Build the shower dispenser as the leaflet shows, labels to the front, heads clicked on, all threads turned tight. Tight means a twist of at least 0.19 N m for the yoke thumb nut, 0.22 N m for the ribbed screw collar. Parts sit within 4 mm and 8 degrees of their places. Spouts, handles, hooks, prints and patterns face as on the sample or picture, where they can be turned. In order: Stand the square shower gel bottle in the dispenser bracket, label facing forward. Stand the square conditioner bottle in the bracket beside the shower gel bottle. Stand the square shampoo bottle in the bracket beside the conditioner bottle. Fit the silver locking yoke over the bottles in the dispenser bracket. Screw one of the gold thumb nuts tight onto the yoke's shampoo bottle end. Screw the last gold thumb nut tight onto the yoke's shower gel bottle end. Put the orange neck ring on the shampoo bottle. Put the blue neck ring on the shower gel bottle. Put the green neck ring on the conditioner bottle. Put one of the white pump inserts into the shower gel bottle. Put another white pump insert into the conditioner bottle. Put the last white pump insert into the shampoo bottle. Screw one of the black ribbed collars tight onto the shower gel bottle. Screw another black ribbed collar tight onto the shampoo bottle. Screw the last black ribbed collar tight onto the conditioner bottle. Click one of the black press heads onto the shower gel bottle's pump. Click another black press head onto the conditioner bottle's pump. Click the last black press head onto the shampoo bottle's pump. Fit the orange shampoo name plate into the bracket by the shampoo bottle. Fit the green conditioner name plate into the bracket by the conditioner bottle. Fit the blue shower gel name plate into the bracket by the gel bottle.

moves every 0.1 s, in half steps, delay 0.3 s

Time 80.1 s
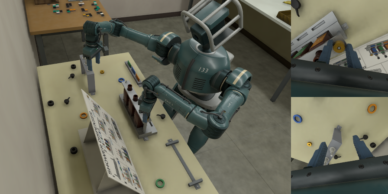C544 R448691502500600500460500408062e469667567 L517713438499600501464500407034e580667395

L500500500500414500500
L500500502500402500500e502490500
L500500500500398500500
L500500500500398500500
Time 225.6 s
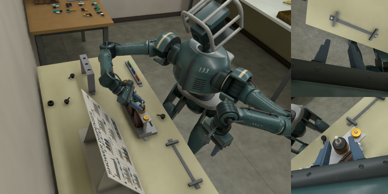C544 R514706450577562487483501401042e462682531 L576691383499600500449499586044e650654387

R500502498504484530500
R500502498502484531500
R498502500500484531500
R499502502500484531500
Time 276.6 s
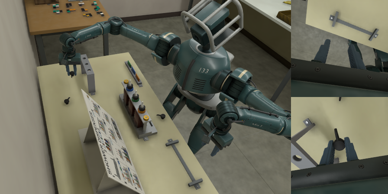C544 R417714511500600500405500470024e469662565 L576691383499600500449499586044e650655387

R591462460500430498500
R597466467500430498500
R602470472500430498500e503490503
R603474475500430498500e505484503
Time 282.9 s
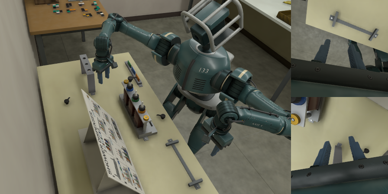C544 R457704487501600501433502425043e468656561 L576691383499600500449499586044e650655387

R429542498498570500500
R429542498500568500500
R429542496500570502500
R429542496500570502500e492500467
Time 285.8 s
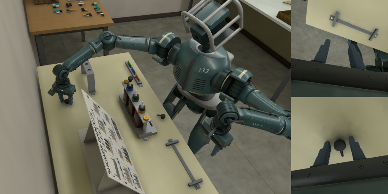C544 R410745485500600501403500525043e462670535 L576691383499600500449499586044e650655387

hold
hold
hold
hold
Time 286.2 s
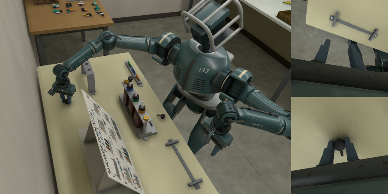C544 R410745485500600501403500525025e462669535 L576691383499600500449499586044e650655387

hold
R510482499500502500500
R524464496
R547452492500508500500e505466536
R572448490500514500500e508462546
R587446486500522500500e510464547
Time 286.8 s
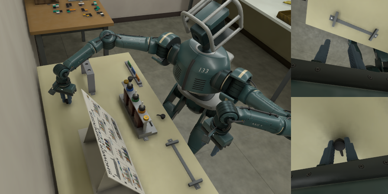C544 R412741484500600501403500526024e462667538 L576691383499600500449499586044e650655387

R593446484500528498500
R593448484500530498500
R595450484500532498500
R597450485500532498500
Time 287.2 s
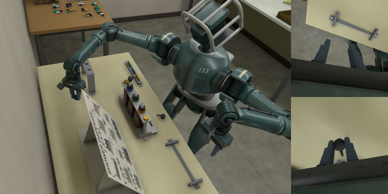C544 R430729482500600500408499540024e464660547 L577691383499600500449499586044e650655387

R597448485501532498500
R595450484502530500500
R596450481500530500500e507468494
R599450483500532498500
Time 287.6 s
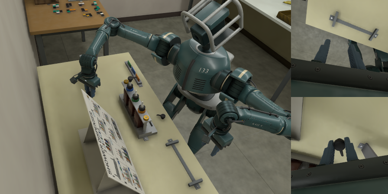C544 R450718479500600500420500560024e466656552 L576691383499600500449499586044e650655387

R597450483500532498500
R593452484500530498500
R595450484500530498500
R597450483502530500500e512452468
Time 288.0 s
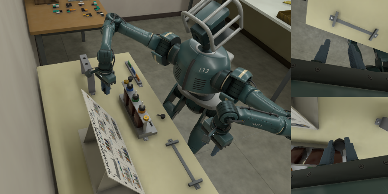C544 R474706475499600500438499579024e467649550 L576691383499600500449499586044e650654387

R595454484502528500500e517446463
R587462484500522498500
R577472486500514498500
R555488490500508498500
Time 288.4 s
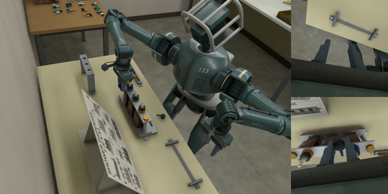C544 R491697472499600501454499589024e470640543 L577691383499600500449499586044e650654387

R533504493
R515506496
hold
hold
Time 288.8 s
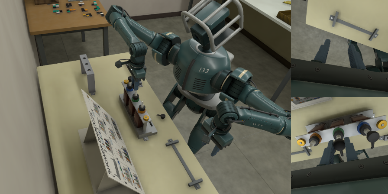C544 R504694470500600501461499592024e472634538 L577691383499600500449499586044e650654387

hold
R500504502
R500508502
R500510500
R500508500
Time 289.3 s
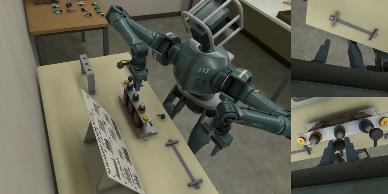C544 R505695470500600501461499592024e472634537 L576691383499600500449499586044e650654387

R500506500
R498506500
R499510502
R499514502
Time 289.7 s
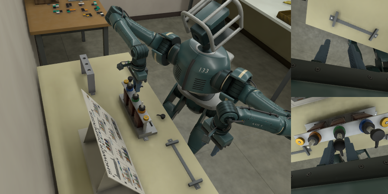C544 R505696470500600501461499592024e472635537 L577691383499600500449499586044e650654387

R499518502
R499522502504500499500
R499526504
R499528504
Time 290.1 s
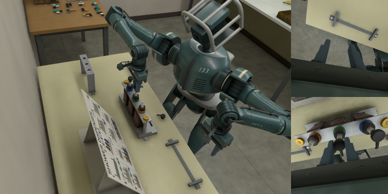C544 R505697470500600500461500592024e471635537 L577691383499600500449499586044e650654387

R497528505
hold
R499522502
R499516502502500500500
R500514500
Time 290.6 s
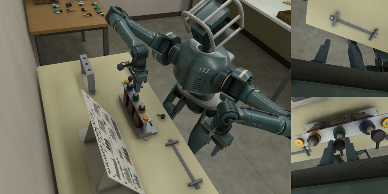C544 R505697470500600500461500592024e471636537 L577691383499600500449499586044e650654387

R500510500500500502500
hold
hold
R500500500
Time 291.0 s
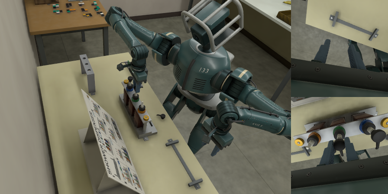C544 R505697470499600501461499592024e471635537 L577691383499600500449499586044e650655387

hold
hold
hold
R500500500500500500511
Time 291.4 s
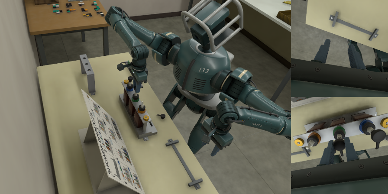C544 R505697470499600501461499592024e471635537 L576691383499600500449499586044e650655387

hold
hold
hold
hold
R500494500
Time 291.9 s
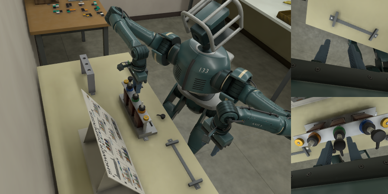C544 R505697470499600501461499592035e471635537 L576691383499600500449499586044e650654387

R500484500500500498500
R500478500
R500476502
R502482501
hold
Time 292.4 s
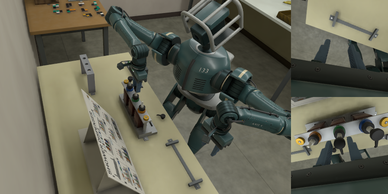C544 R505694470500600501461499592035e472635537 L576691383499600500449499586044e650654387

hold
hold
hold
R500500500500500500464
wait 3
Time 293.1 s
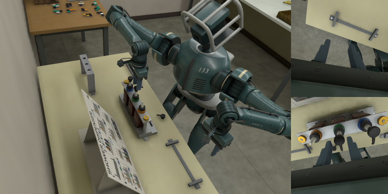C544 R505692470500600501461499592035e472634538 L576691383499600500449499586044e650654387

hold
hold
hold
R500504500
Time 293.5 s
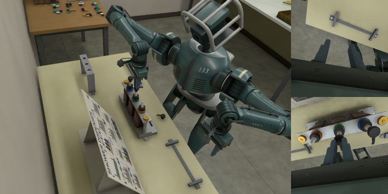C544 R505692470500600501461499592004e472634538 L576691383499600500449499586044e650654387

R500510500502500500500
R500514500
R498514500
R499520502502500500500
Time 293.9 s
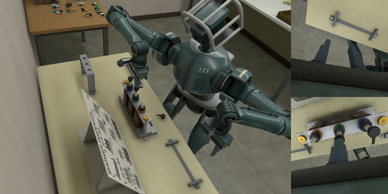C544 R505693470500600501461499592000e472634537 L576691383499600500449499586044e650654387

R499526502503500497500
R497532505
R497536505
R497540505506500499500
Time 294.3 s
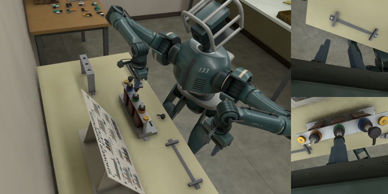C544 R505693470500600501461499592000e472635537 L577691383499600500449499586044e650654387

R497544505
hold
hold
R497530505504498499500
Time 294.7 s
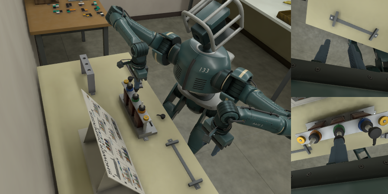C544 R505694470501600501461499592000e471635537 L577691383498600500449499586044e650654387

R499522502502498500500
R499514502500500500500
R500506500
R500504500
hold
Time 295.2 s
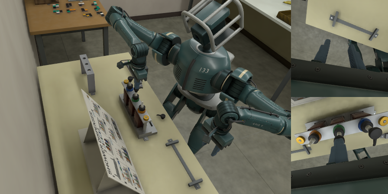C544 R505694470500600501460499592000e471635537 L577691383499600500449499586044e650655387

hold
R493490504500498500540
R482478509500494500540
R457478517500476500540
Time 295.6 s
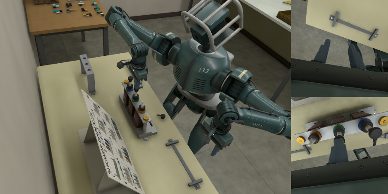C544 R505694470501600501461499592000e472635537 L576691383499600500449499586044e650654387

R435488527500456500540e492526548
R424496534500442500540
R420498535500436500532
R420502535500434500500
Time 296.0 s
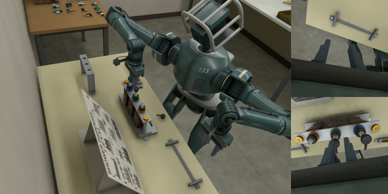C544 R496690474501600501445499584031e470638544 L576691383499600500449499586044e650654387

R420504535500432502500
R422504535500432502500
R424504534500434500500
R428504533500440500500e504520532
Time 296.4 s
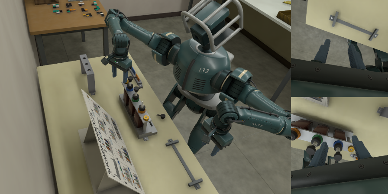C544 R479690481500600501412500548063e469648554 L576691383499600500449499586044e650654387

R437504529500450500500
R450502521500468502500
R465502515500484502500
R483502506
